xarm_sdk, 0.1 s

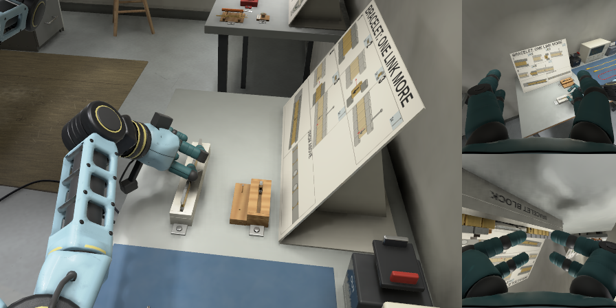R 478 100 45, 64 49 -59, -60 80 0, 30, tips 19 -23 109, 19 23 109, -19 23 109, -19 -23 109. L 386 309 393, 84 -46 -30, -51 -85 -15, 112, tips 19 66 131, 19 -66 131, -19 -66 131, -19 66 131. Base. Camera 461 -543 527, 11 79 -60, 99 -11 3
right.set_servo_cartesian([477.9, 99.6, 45.1, -179.8, 53.9, -142.7])
right.set_gripper_position(226)
right.move_thumb(18.5, -23.3, 109.0)
right.move_index(18.6, 22.6, 109.0)
right.move_middle(-18.6, 23.0, 109.3)
right.move_ring(-18.6, -22.7, 108.7)
left.set_servo_cartesian([386.4, 309.2, 392.8, -153.7, -70.7, -56.2])
left.set_gripper_position(850)
left.move_thumb(18.6, 66.1, 131.0)
left.move_index(18.6, -66.2, 131.0)
left.move_middle(-18.6, -66.2, 131.0)
left.move_ring(-18.6, 66.2, 131.0)
base.move(0.0, 0.0, 0.0)

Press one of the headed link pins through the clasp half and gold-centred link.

right.set_servo_cartesian([475.7, 100.5, 40.4, -179.8, 53.9, -142.6])
right.set_gripper_position(230)
right.move_thumb(18.5, -23.9, 109.6)
right.move_index(18.6, 22.5, 109.1)
right.move_middle(-18.6, 23.0, 109.2)
right.move_ring(-18.6, -22.8, 108.6)
left.set_servo_cartesian([386.5, 309.3, 392.8, -153.4, -70.7, -56.4])
